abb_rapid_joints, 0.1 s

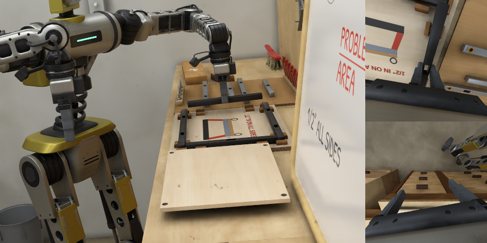R joints 97 73 -85 121 98 -99 -2, 359 -301 158, 0 0 -100, -77 64 1, 110. L joints 51 86 -59 126 82 -85 77, 327 354 57, 3 2 -100, -60 80 0, 19. Torso joints 473. Base. Camera 1305 -1032 492, -62 73 -28, 78 62 -10
T_ROB_R: MoveAbsJ [96.9,72.9,-85.5,120.5,97.7,-98.6,-1.7], vmax, fine, tool0;
T_ROB_R: g_MoveTo 110.0;
T_ROB_L: MoveAbsJ [51.3,85.7,-58.8,125.9,81.6,-84.9,76.6], vmax, fine, tool0;
T_ROB_L: g_MoveTo 18.6;
Set_torso [473.4];
Set_base [0.0,0.0,0.0];

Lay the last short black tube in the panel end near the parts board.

T_ROB_L: MoveAbsJ [50.8,85.5,-59.2,125.7,81.0,-84.3,77.1], vmax, fine, tool0;
T_ROB_L: g_MoveTo 0.0;
